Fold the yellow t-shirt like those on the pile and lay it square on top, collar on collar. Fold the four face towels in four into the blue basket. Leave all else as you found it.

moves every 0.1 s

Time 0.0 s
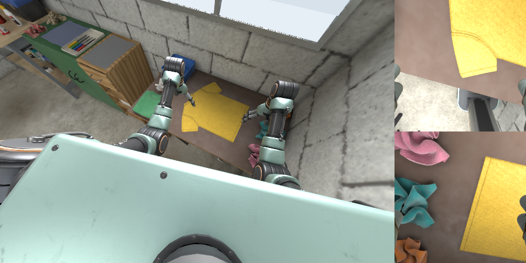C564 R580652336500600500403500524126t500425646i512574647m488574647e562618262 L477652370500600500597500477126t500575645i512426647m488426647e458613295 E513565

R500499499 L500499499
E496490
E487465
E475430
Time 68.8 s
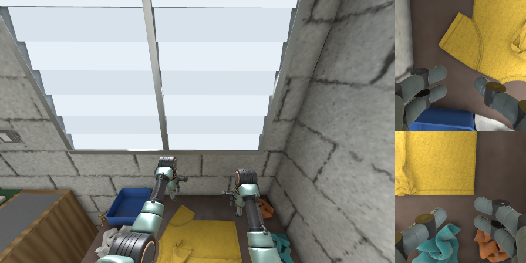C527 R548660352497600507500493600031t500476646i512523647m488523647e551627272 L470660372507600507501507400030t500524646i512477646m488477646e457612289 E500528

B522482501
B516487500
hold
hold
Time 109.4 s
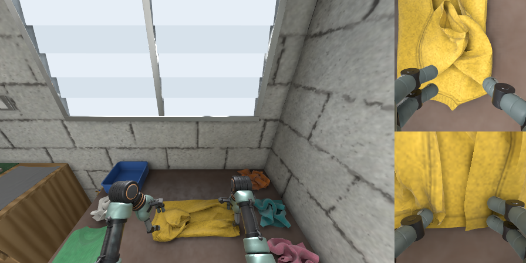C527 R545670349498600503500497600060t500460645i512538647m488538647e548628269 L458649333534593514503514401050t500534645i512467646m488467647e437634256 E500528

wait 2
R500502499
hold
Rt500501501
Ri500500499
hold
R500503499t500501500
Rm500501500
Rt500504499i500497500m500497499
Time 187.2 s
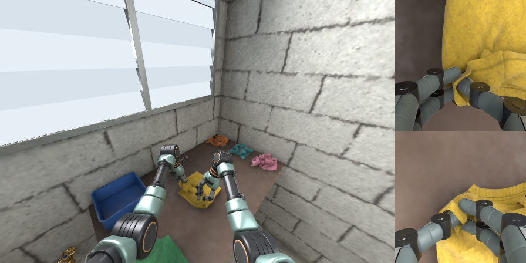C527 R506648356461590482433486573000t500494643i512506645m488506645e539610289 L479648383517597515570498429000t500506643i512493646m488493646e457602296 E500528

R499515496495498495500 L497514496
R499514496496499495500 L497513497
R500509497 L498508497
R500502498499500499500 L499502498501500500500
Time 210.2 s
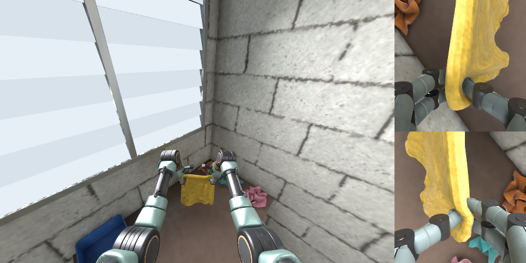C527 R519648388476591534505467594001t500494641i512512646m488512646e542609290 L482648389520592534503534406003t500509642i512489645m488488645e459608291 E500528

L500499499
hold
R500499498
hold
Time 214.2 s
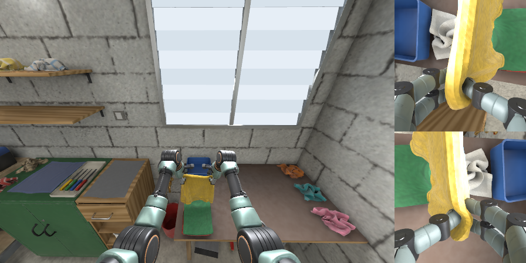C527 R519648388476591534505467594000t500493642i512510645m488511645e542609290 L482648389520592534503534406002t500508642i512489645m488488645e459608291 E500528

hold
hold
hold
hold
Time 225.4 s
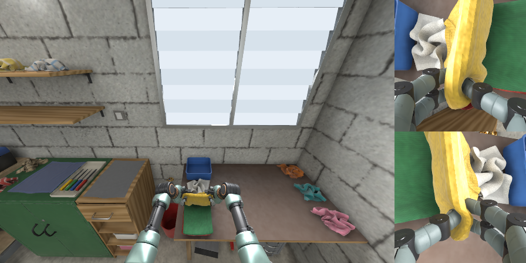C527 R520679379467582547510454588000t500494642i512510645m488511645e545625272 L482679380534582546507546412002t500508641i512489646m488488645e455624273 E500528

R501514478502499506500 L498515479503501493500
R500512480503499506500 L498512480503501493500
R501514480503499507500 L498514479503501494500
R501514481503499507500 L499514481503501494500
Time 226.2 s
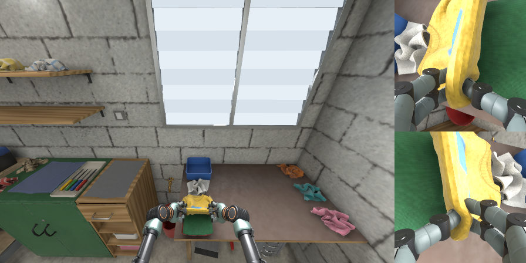C527 R520691365456572553515447584000t500494642i512510646m488511645e549633255 L482691365545572552512553416002t500508641i512489646m488488645e451633256 E500528

R500513481505501501500 L499513482505499498500
R500513482505501501500 L499512483505499498500
R500513482505501501500 L499513482505499499500
R500512482506501501500 L500513481505499499500
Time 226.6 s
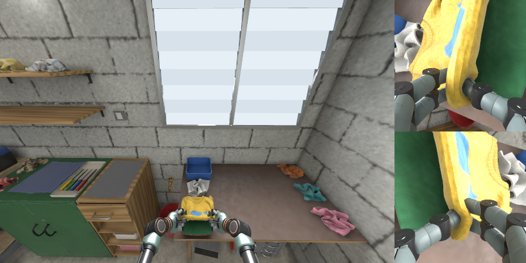C527 R520697358456568559517442580000t500494642i512510646m488511646e549635247 L482696359546568558515558420002t500508641i512489646m488488645e451635248 E500528

R500512481506501502500i500478489 L500513480506499498500
R500512481506501502500 L499512481506499498500
R501507487504500501500 L499507488
hold
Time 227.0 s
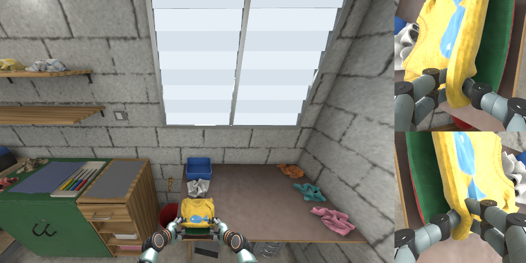C527 R519701352455562564519437575000t500494642i512510646m488511646e549637240 L482701352546563563517564425002t500508641i512489646m488488645e450636241 E500528

hold
hold
L499499499
hold
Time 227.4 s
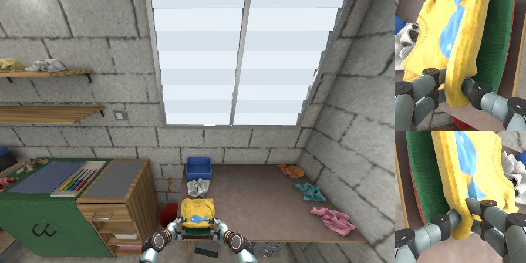C527 R519701352455562564519436575000t500494642i512510646m488511646e549637239 L482701352546563563517564425002t500507641i512489646m488488645e451636241 E500528

R500499498
hold
L500499499
hold
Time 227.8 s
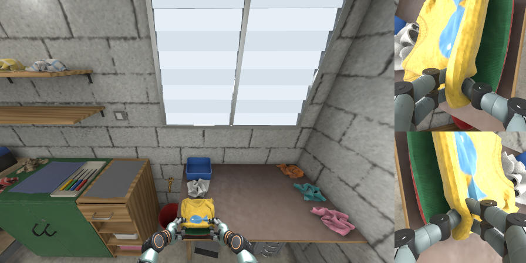C527 R519701352455562564519436575000t500494642i512510646m488511646e549637240 L482701352546563563517564425002t500507641i512489646m488488645e450636241 E500528

hold
R500501499502500500500 L501501498502500499500
R501504498503501500500 L501503497503499499500
R501506498503501500500 L501505497504499499500
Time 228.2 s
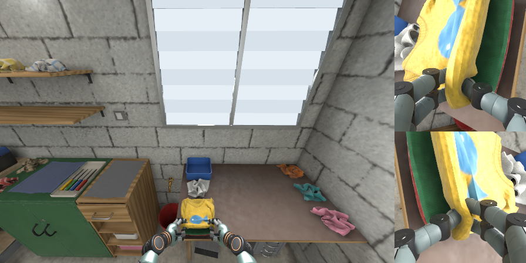C527 R519703351456560566520434573000t500494642i512510646m488511646e549637239 L482702352546560566518566427002t500507641i512489646m488488645e451637240 E500528

R501505498503501500500 L501505497504499499500
R501503499503500500500
hold
L500500500
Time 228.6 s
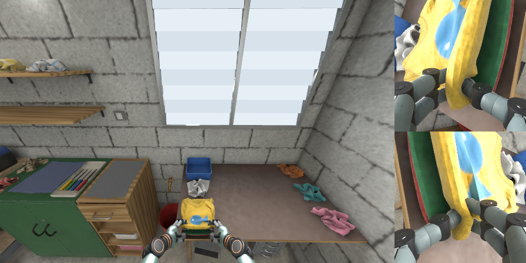C527 R520704352456559568520432571000t500494642i512510646m488511646e549637239 L482703352546558567518567429002t500508641i512489646m488488645e451637240 E500528

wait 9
Rt500515491i500484492m500484492 Lt500485492i500515492m500516493
R501499499t500497500i500501498m500500498 L500499499t500503500i500500498m500501498
Rt500481504i500515501m500514501 Lt500518504i500486501m500487501
Rt500477504i500518501m500517501 Lt500522504i500483501m500484501
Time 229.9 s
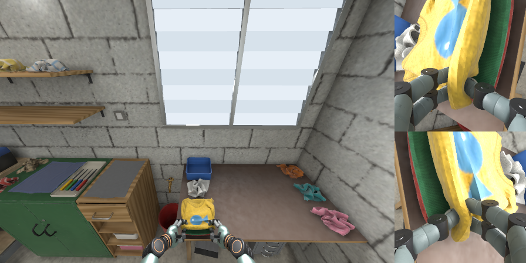C527 R520704351456559568520433571007t500489642i512513645m488513645e549637239 L482704352546558567518567428009t500512642i512486645m488486645e451637240 E500528

Rt500477503i500519501m500518501 Lt500522503i500482501m500483501
R499500499t500480502i500509501m500509501 Lt500517502i500491501m500491501
Rt500484501i500503500m500503500 Lt500513501i500497500m500497500
Rt500487501i500499500 Lt500510501i500501500m500501500
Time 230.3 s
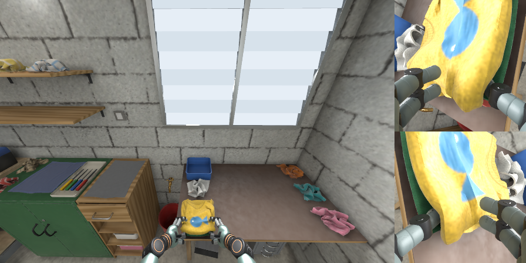C527 R520703352456558568520432571042t500470645i512529647m488529647e549637239 L482703352546558567519567429042t500530645i512471647m488471646e451637240 E500528

R499501498m500499500
R499501498 L501500499t500506502
R499501498t500494502 Lt500505502
L501499499t500504502
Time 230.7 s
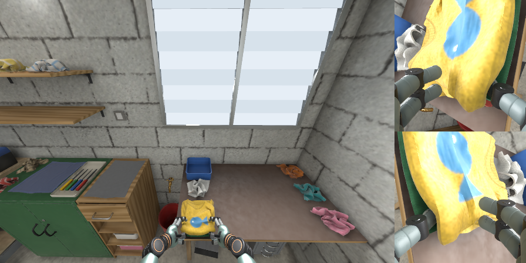C527 R520703352456558568520432571044t500467645i512529647m488528647e549637239 L482703352546558567519567429044t500532645i512472646m488472646e451637240 E500528

R499500498t500495502 Lt500503501
Rt500496501
L501500499t500502501
R499500498t500497501 Lt500501501
Rt500498501 L501499499t500500501
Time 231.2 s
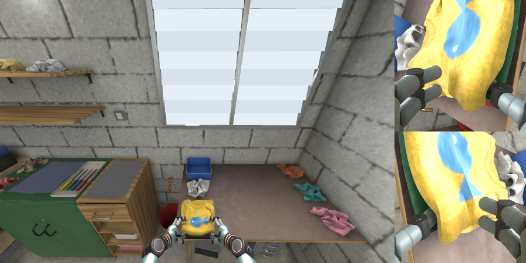C527 R520703352456559568520432571044t500468646i512529647m488528647e549637239 L482703352546558567518567428043t500532646i512472646m488472646e451637240 E500528

Rt500495501i500502500m500502500 Lt500503500i500498500m500498500
R500499495499500500500t500495501 L500498495499500500500
R502498491498500500500 L498498491
R502498487497500500500 L497498487498501501500
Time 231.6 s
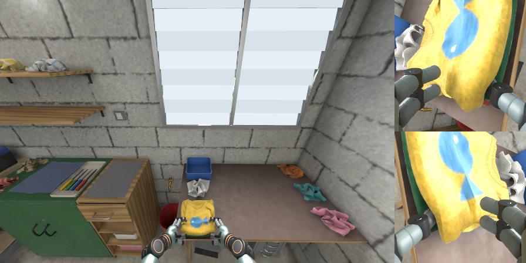C527 R520702350456560567520434572045t500468646i512530647m488530647e549637237 L482702350546559566518567428045t500532646i512470646m488470646e451637238 E500528

R503498486t500496500m500501500 L496498486498501501500
R503498486498499500500t500499500 L497497487498501500500t500501500
R503497487497499500500t500503499 L497496488498500500500t500498499
R505494487496499499500t500504499 L495493487496500501500
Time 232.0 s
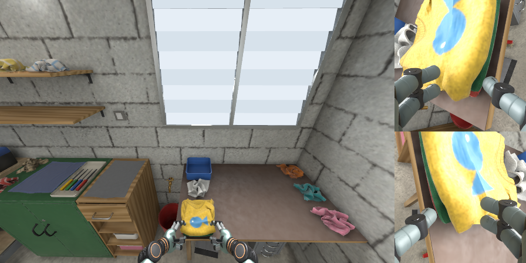C527 R522702345455562564519436575048t500465646i512530647m488530647e550637233 L480702345546562564517564425047t500534646i512470646m488470646e450637234 E500528

R508489485495499498500 L492489485495501503500
R510486483494500497500 L489487484494501504500t500499500
R511485483494500497500 L488486484494500503500
R511486483494500497500 L489485484494500503500
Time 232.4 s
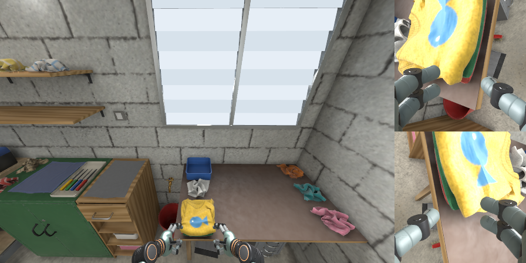C527 R525697338457569559516442580046t500468646i512530647m488530647e551637227 L476697339544569558514559420045t500532645i512470646m488470646e449637228 E500528

R510487484494499497500 L490486484494501503500
R506491490496500498500 L493490490495501502500
R502496495498500499500 L497496495498500501500
R500499499
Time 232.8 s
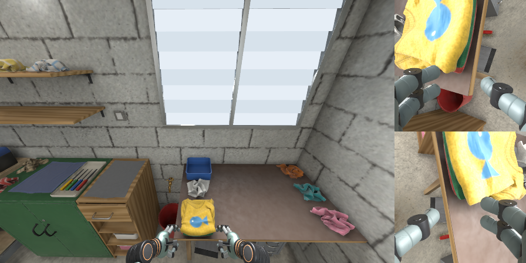C527 R528694334459573555515446583046t500468645i512530647m488530647e551637224 L473693335542574553512554417045t500532645i512470646m488470646e448637225 E500528

hold
hold
hold
hold
L501500500
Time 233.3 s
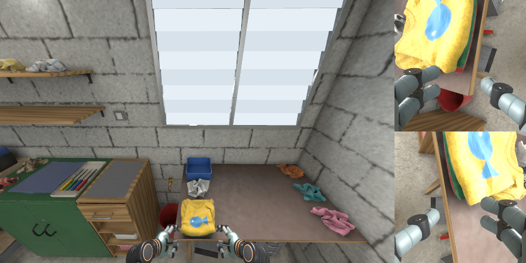C527 R528694334459573554514446583046t500468645i512530647m488530647e551637224 L473693334542573554512554417045t500532645i512470646m488470646e449637225 E500528

R500499499
hold
hold
R498496505501494496500t500503500i500497500m500497500 L502495504501506504500t500498500i500502500m500502500
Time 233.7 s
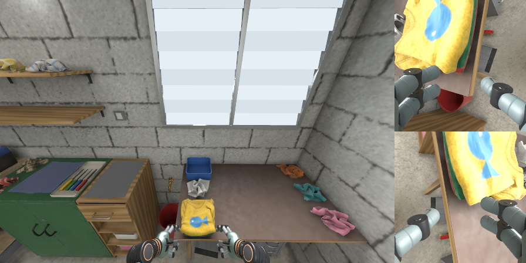C527 R528694334459574554514446583046t500468645i512530647m488530647e552637224 L474694335542574553511554417045t500532645i512470646m488470646e449637225 E500528

R495493511501489492500 L504491510502513509500t500497500
R494491515501486490500t500512497i500491498m500491498 L505490513502516511500t500488497i500509498m500508498
R494491515501486490500t500504499i500497499m500497499 L504490513501515510500t500496500i500503500m500502500
R494489515502486491500t500511497i500492498m500492498 L503490512502515511500t500489497i500509498m500509498
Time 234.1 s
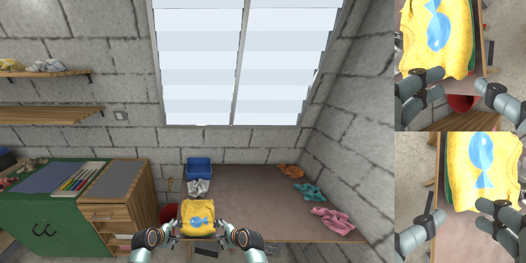C527 R526690340460578547490445583032t500476644i512524646m488524645e549637232 L475690340541578546485556419032t500524644i512475646m488475646e450637232 E500528

R495489513502486491500t500496501i500503501m500503501 L501489511502516511500t500504501i500498501m500498501
R499489512501486490500i500503501m500503501 L497490510502516511500t500504501
R503490512501486489500t500494502 L494490511501515511500
R505490513501486489500t500497501 L493490512501515511500
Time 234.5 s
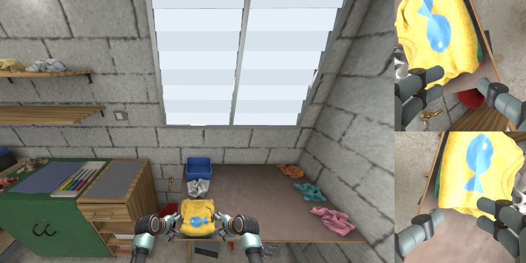C527 R526687346463583541465446577037t500473645i512526646m488526646e548636241 L474686345538584539459553426036t500527645i512474646m488473646e451636241 E500528

R505490513501486489500 L494489512501516511500
R506489513501486490500 L495489511501516511500i500499500
R505489512500486490500 L496488511501515511500
R506489512500486490500 L495488510501515510500
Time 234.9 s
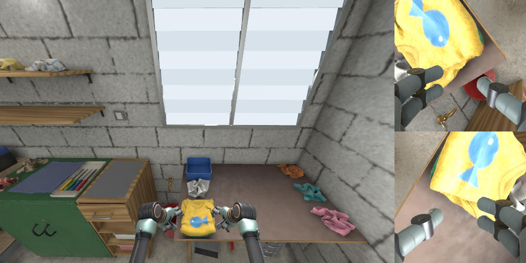C527 R528683351468588534443453567038t500472645i512527646m488527646e548635250 L472682350533589532435546439037t500528645i512473647m488473646e451635250 E500528

R505488512500486490500 L495488510500515510500
R506488511500486491500 L494488510500515510500
R506488512499486491500 L493487510500515510500
R507489511499486491500 L493487509499515509500
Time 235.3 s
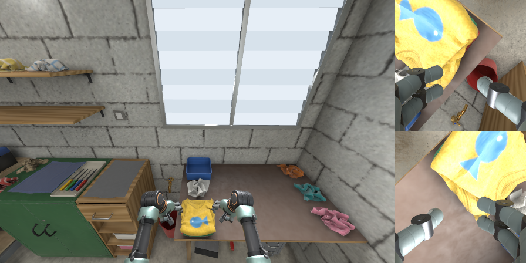C527 R531678356473592528425462554038t500472645i512527646m488527646e548632259 L469677354526593526418536455037t500528645i512473647m488473646e452632258 E500528

R506488511499487491500 L493488509499515509500
R503486510499486492500 L495487509499515508500
R498485510499486492500 L497487508499516508500
R495485509499485493500 L500485508499516507500
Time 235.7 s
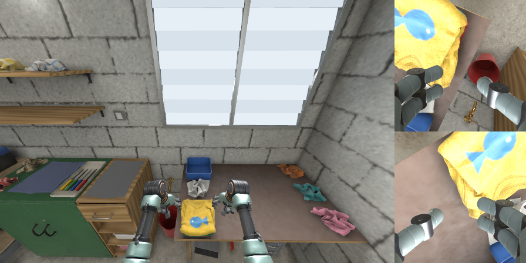C527 R532673360480596521411473538038t500472645i512527646m488527646e547628268 L467672358520596519406525475037t500528645i512473647m488473646e452629266 E500528

R494485509499485494500 L503485507498516507500
R493485508498486494500 L505485507498515506500
R493484507498486494500 L506485507498516506500
R493484506498485494500 L506485506498516505500
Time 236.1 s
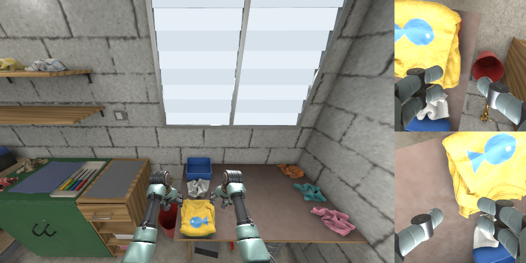C527 R529667364484598515404481519038t500472645i512527646m488527646e544623275 L469667361515598512401516497037t500528645i512473647m488473646e455624274 E500528

R493484506498485494500 L507484505498516505500
R492484506498485495500 L507483504498516505500
R492483505498485495500 L507483503498516505500
R491483504498485495500 L508483503497516505500
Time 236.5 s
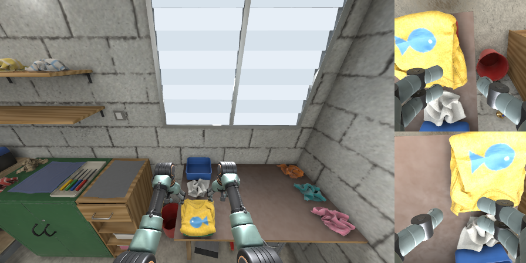C527 R526660367490599508401490495038t500472645i512527646m488527646e540615283 L472660363510599505403508522037t500528645i512473647m488473646e459617282 E500528

R491482504498485494500 L509483503497516505500
R493482503497485494500 L508482502497516504500
R493481503497485495500 L507482502497516504500
R492481501497485495500 L505482501497516504500
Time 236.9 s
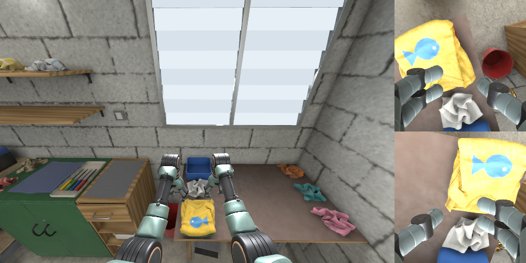C527 R523654368495600503403496476038t500472645i512527646m488527646e538610288 L475653364505600500409504541037t500528645i512473647m488473646e461613286 E500528

R489481500497486496500 L504483500497514504500
R492488499498491498500 L502489499498509503500
R497495499 L501495499
hold
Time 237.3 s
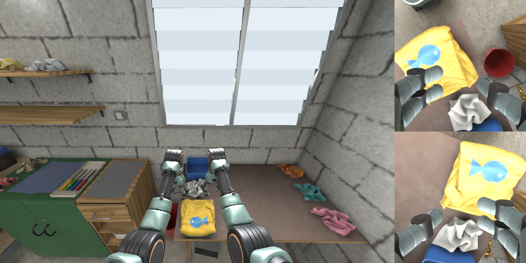C527 R520650368498600500406498466038t500472645i512527646m488527646e535606290 L475650364501600497414503551037t500528645i512473647m488473646e463609289 E500528

hold
hold
B505500500
B513500500
L500499500 B523499499
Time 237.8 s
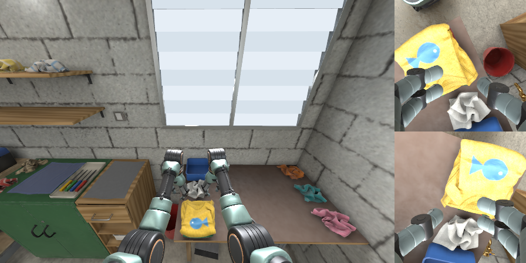C527 R520650369498600501406498466038t500472645i512527646m488527646e535606292 L475650365501600497414502551037t500528645i512473647m488473646e463609290 E500528

B532499499
R501501503 B541498499
B548498499
B552498499
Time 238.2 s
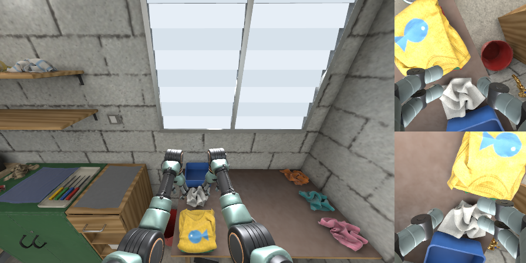C527 R521650369498600500406498466038t500472645i512527646m488527646e535605288 L475650365501600497414503551037t500528645i512473647m488473646e463608287 E500528

B555499499
B558498499
B557498499
B554498499
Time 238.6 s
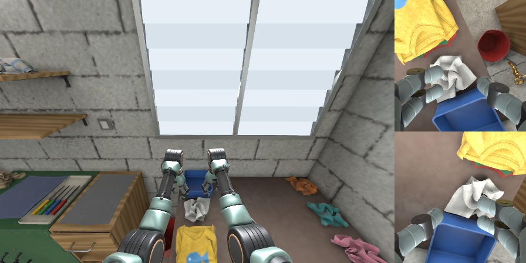C527 R521650368498600500406498466038t500472645i512527646m488527646e535606287 L475650364501600497414503551037t500528645i512473647m488473646e463609286 E500528

B550499499
B545499499
B539499499
B530499499
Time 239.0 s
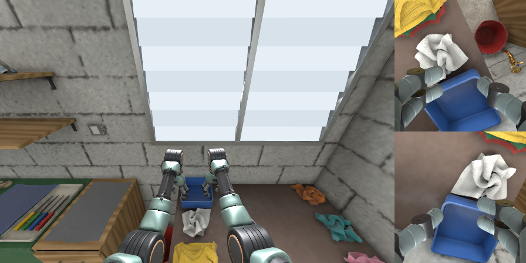C527 R521650367498600500406498466038t500472645i512527646m488527646e535606289 L475650363501600497414503551037t500528645i512473647m488473646e463609287 E500528

B521499499
B511499500
hold
hold
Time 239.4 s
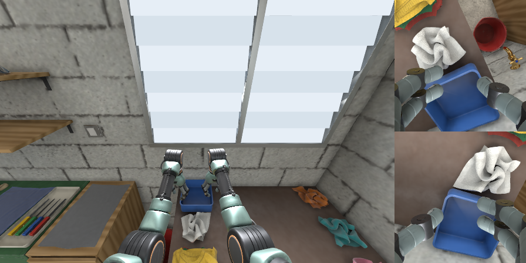C527 R520650368498600500406498466038t500472645i512527646m488527646e535606289 L475650364501600497414503551037t500528645i512473647m488473646e463609288 E500528

hold
hold
hold
hold
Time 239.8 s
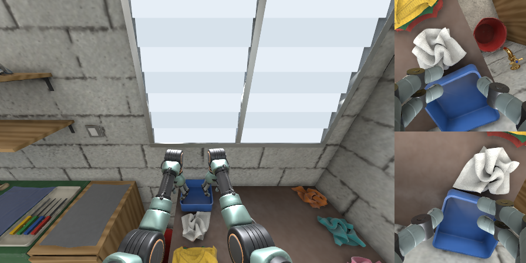C527 R521650369498600500406498466038t500472645i512527646m488527646e535606291 L475650364501600497414503551037t500528645i512473647m488473646e463609289 E500528

hold
hold
hold
hold
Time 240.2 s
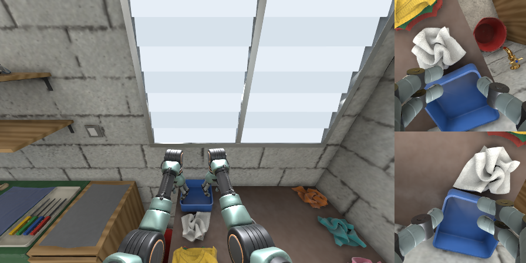C527 R521650368498600500406498466038t500472645i512527646m488527646e535606290 L475650364501600497414503551037t500528645i512473647m488473646e463609289 E500528

hold
R500502499e501501503 L500503499e499501503
R500508500e501506503 L500508500e499506503
R501514499e501513502 L500514499e499513502
